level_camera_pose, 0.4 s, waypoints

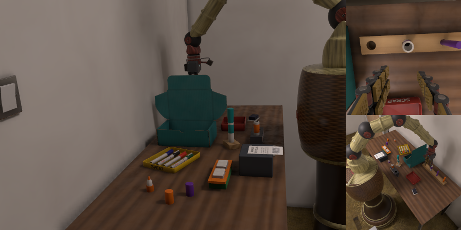R 89 377 1748, 0 100 0, 28 0 96, 50. Base. Camera 531, -2 26 97, 100 7 0
R522594687500600500528500596050 B500500500

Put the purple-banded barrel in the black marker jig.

R512598693499600500528500596050
